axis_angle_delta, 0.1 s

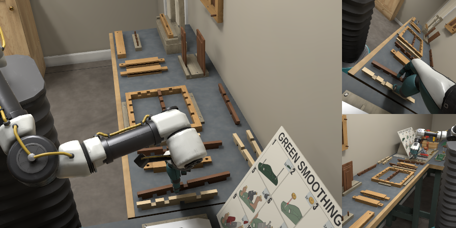R 379 -403 61, 0 0 -100, 26 97 0, 10, tips 15 29 124, 15 65 126, 7 43 74, -10 40 66, -22 39 59. Base. Camera 58 -1111 797, 35 76 -55, 89 -44 -5

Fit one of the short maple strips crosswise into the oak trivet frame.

position: -0.3 -0.5 -1.0; rotation: 0.06 0.02 -1.00 1.0; gripper: 1.0; thumb: 0.0 0.0 0.0; index: 0.0 -0.1 0.0; middle: 0.0 0.0 -0.1; ring: 0.0 0.0 0.0; little: 0.0 -0.1 -0.1
base: 0.0 0.0 0.0
